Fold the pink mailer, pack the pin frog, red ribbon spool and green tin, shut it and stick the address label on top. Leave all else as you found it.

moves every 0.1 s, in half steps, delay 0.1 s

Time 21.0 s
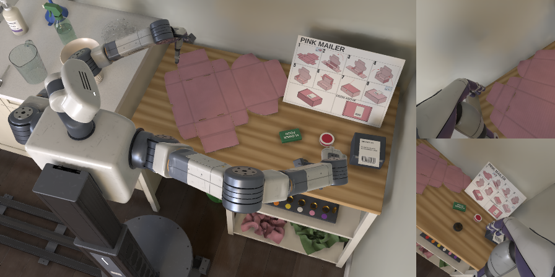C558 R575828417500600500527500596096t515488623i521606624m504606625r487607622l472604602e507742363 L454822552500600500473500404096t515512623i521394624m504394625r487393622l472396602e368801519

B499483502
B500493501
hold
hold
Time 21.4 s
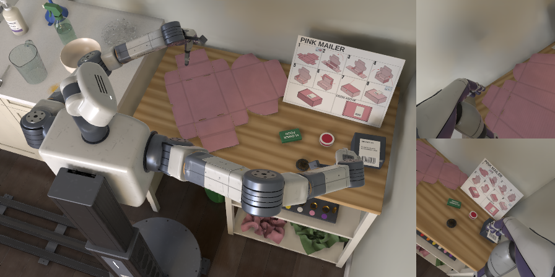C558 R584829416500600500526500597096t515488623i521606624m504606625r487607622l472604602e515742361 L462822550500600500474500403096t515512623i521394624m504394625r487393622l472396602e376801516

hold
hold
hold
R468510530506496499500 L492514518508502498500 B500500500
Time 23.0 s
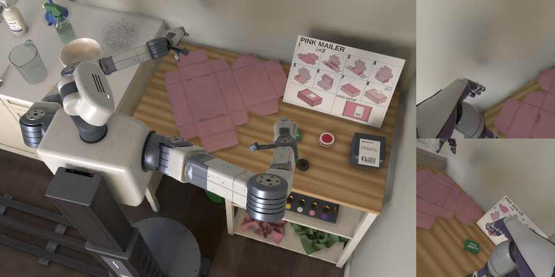C558 R539842459504597523507476597096t515488623i521606624m504606625r487607622l472604602e521751362 L449842576512595530469533411096t515512623i521394624m504394625r487393622l472396602e356815516

R445536584504494499500 L481534541515502495500
R450538587 L481532541515504495500
R452540589500496500500 L481534541515504495500
R455544590498496502500 L482532539513502493500
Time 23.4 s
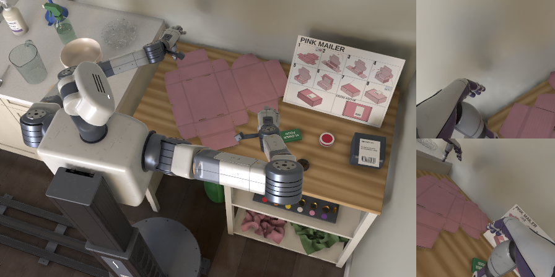C558 R527849477503596526503474596096t515488623i521606624m504606625r487607622l472604602e533759377 L445850585516590541468544416096t515512623i521394624m504394625r487393622l472396602e352819515

R458544589497496503500e535602566 L482532537513502495500
R462542586 L484530536513502495500
R465540582498498500500 L485530534513504495500
R463540582498498500500e483684535 L483528535515504495500
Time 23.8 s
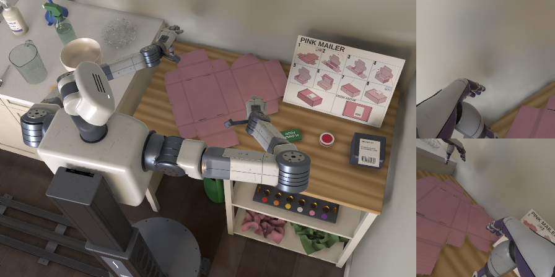C558 R518859496501597524501476597096t515488623i521606624m504606625r487607622l472604602e540780391 L442856594520585549469553421096t515512623i521394624m504394625r487393622l472396602e350823513

R456542590498496500500e473658561 L482530537515502495500
R458546585498494500500 L483536535511502495500
R463552574498496500500 L484544530511502495500
R477560546 L490554519
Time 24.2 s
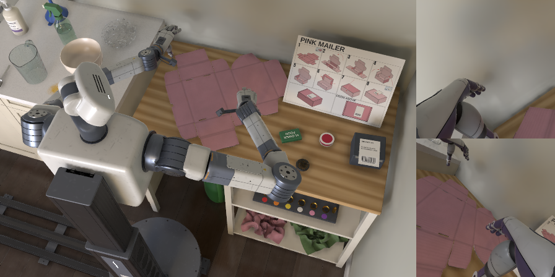C558 R509869514499598521499479598096t515488623i521606624m504606625r487607622l472604602e535814402 L438863602524579556469561427096t515512623i521394624m504394625r487393622l472396602e351827510

R490566521500500500500 L495564507e531524481
R499548504 L500546500502500500500e524514488
hold
R502502498 L500502500
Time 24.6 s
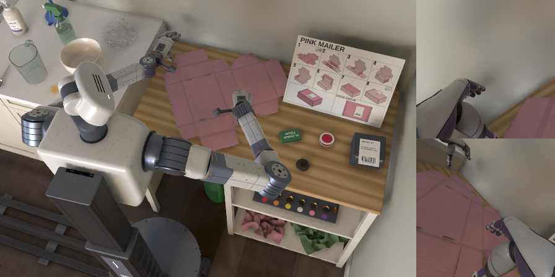C558 R506881521499598520498480598096t515488623i521606624m504606625r487607622l472604602e530825409 L437874605525577559469564430096t515512623i521394624m504394625r487393622l472396602e357832507

hold
R500500500
hold
R500512500 L500512502
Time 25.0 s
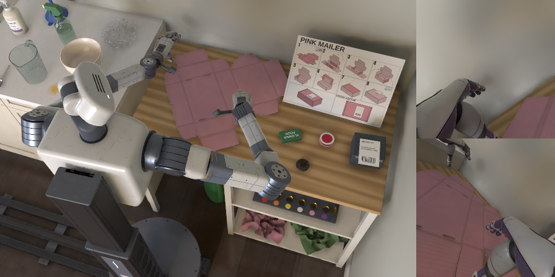C558 R506881520499598521498479598096t515488623i521606624m504606625r487607622l472604602e530825408 L437875605525577559469564430096t515512623i521394624m504394625r487393622l472396602e357832506

R500544502 L500542502
R499564504 L502564500
R497556505 L505558497
R491536504 L507538494
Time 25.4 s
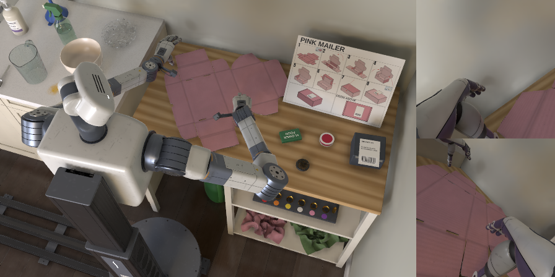C558 R506889521499598521498479598096t515488623i521606624m504606625r487607622l472604602e528829409 L437882605526577559469564430096t515512623i521394624m504394625r487393622l472396602e362834504

R479518507 L505518493498500502500
R464504506 L494510493495498507500
R455504502 L477510497492496512500
R453504492t503501501 L462510496489496515500t501505499
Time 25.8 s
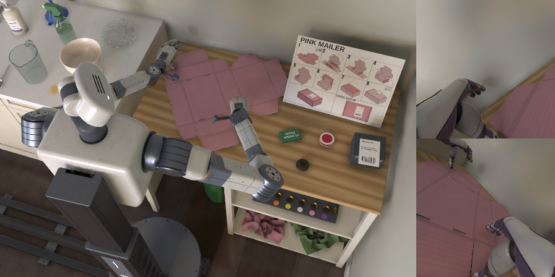C558 R502893522499598521498479598096t513487623i521606624m504606625r487607622l472604602e524834411 L438887603524578558468563429096t514508624i521394624m504394625r487393622l472396602e366834503

R453504482 L456510487487496517500t500507498
R457504473t506502501 L458512477485496518500t499508497
R468504466 L465512465485498518500t499508497
R479504462t506502501 L473514455485500516500t500508497
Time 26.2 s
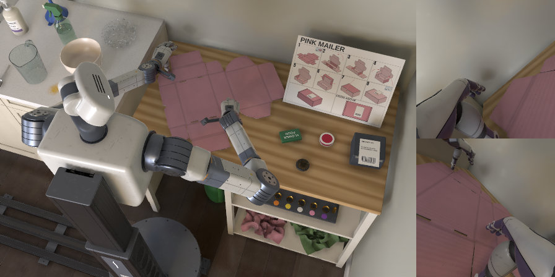C558 R493893519499598520498480598096t512487622i521606624m504606625r487607622l472604602e521838408 L430888601513585551464552423096t516508624i521394624m504394625r487393622l472396602e356835504

R490504455t506501501 L477516442483502514500t501508498e444496504
R499506451 L477516431481504515500
R506506456 L477516425481504515500t503507498
R516504460 L480514420482506510500t504505498
